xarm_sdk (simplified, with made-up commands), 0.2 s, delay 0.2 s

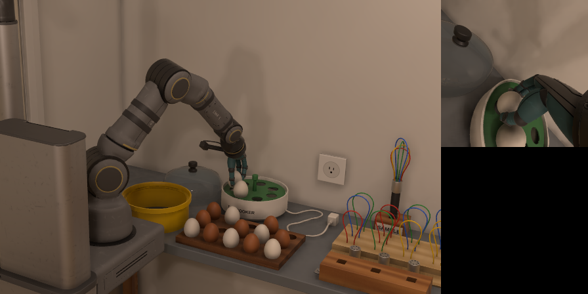R 554 -110 931, 0 1 -100, 100 5 0, 35, tips 13 14 104, 17 63 105, 3 60 105. Base. Camera -1160 -934 1701, 84 43 -33, 47 -88 3
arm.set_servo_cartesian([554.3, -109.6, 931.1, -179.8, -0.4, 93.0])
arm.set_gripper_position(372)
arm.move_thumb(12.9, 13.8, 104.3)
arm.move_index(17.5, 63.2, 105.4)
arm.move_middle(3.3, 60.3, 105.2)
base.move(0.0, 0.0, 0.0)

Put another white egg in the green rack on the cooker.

arm.set_servo_cartesian([554.2, -109.4, 920.8, -179.9, -0.3, 93.0])
arm.set_gripper_position(389)
arm.move_thumb(12.9, 12.5, 104.4)
arm.move_index(17.6, 64.7, 105.4)
arm.move_middle(3.2, 61.3, 105.2)
